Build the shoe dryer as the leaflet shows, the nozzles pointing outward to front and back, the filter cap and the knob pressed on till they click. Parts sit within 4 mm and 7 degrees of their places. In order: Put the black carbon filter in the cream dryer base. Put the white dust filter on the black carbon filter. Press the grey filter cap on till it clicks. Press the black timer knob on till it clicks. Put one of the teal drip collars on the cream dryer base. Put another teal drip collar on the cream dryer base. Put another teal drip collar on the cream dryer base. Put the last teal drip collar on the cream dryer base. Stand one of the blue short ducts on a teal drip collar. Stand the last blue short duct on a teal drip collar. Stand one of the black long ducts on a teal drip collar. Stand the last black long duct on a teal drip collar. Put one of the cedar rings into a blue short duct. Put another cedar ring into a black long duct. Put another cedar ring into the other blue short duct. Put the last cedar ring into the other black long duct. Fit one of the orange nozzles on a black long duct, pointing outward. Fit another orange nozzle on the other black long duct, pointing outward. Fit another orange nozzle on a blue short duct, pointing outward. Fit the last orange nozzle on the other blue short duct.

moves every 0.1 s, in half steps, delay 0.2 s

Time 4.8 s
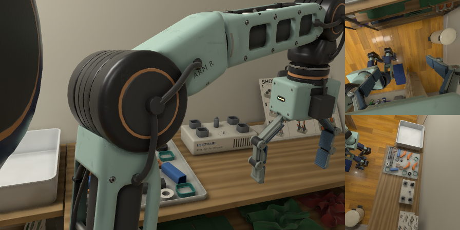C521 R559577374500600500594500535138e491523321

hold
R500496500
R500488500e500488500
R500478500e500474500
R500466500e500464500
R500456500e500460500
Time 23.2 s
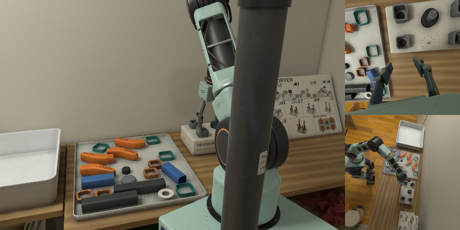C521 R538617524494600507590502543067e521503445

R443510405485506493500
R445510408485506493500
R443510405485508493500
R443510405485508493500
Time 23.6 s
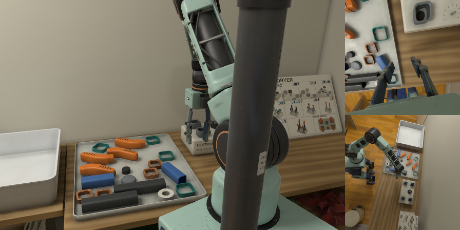C521 R525619503499600498592502538058e512497435

R443510405485506493500
R445512406485506495500
R445514408485508495500e466496467
R445520409485506493500
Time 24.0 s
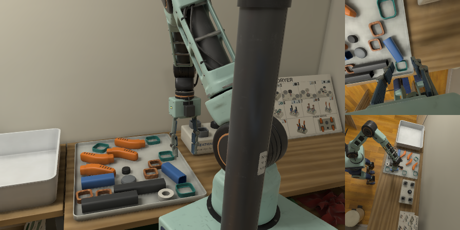C521 R513621482503599488594501533058e505494425

R449528417487506493500
R462536435491504496500
R477540461495502497500
R489534482496502499500
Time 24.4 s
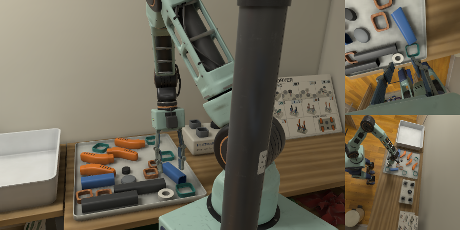C521 R501626463507597478596499528058e498493418

R497528493
R502514500
hold
hold
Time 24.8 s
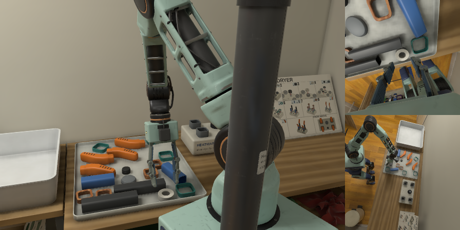C521 R498633458508597475596499527058e494497420

R498500502
hold
R500500500
hold
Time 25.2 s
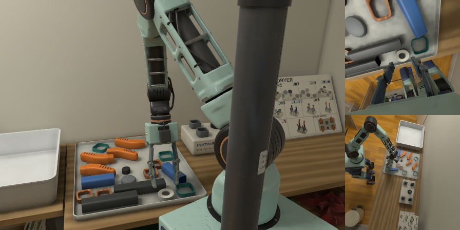C521 R498634458508597475596499527058e494497421

hold
R504518503
R507534504
R505542503
R502542500
R500536500
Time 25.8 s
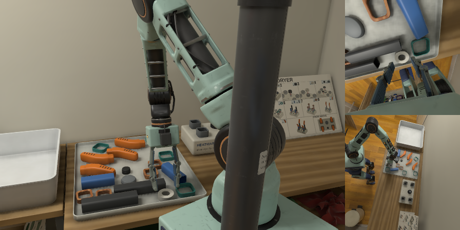C521 R499637458508596475596499527058e493499423

R500524502
R500512500
hold
hold
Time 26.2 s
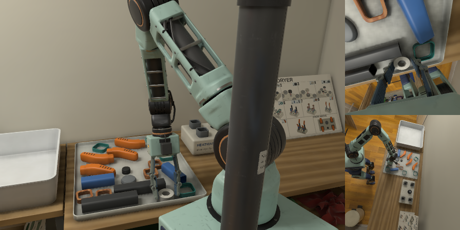C521 R499645458508596475596499527058e491504427

R500498502500498502460
R500500502500498502460
R500500500500500500460
R500500500500500500490
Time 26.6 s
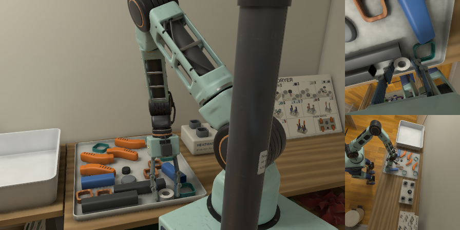C521 R499645458508597475596500527055e491504428

R500500500500500500490
R500500500500500500490
hold
hold
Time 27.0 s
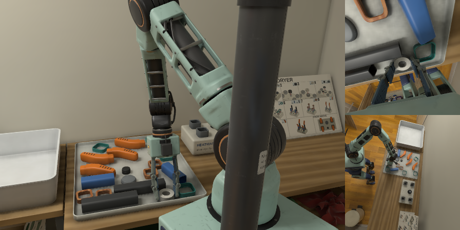C521 R499645458507597475596500528050e491504428

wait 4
R500478502
R503454507502498500500
R512436521502488502500
R521430539501478504500e527468479
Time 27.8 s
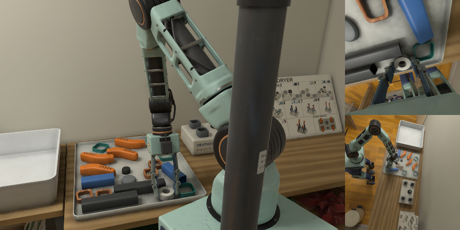C521 R499644458507597475596500528050e491503427

R528438556503470505500
R530452563503466505500
R532466565504464503500
R534474566505464503500
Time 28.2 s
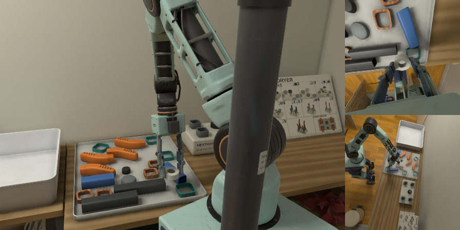C521 R504628468508597479590502545050e497496423

R531478567505464505500
R532482565505464505500
R534484566505464503500
R532486565506464501500
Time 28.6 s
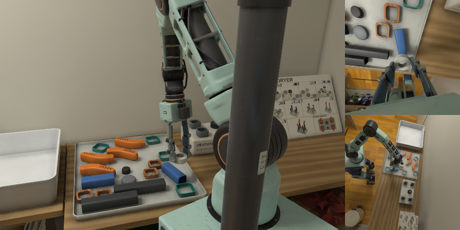C521 R511622482510598484574503567050e503495427

R532486565504464501500
R532484565504464501500
R532484565504464503500
R532486565506464501500
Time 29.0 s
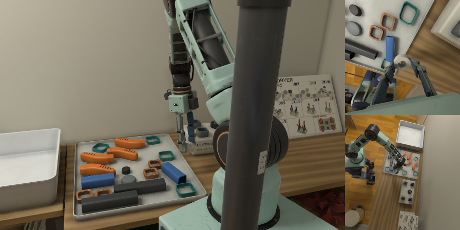C521 R518619496512599490553502585050e507497432

R532486565506462501500
R532484565504462499500
R534484566504464499500e517518526
R534486566504466499500e517518526
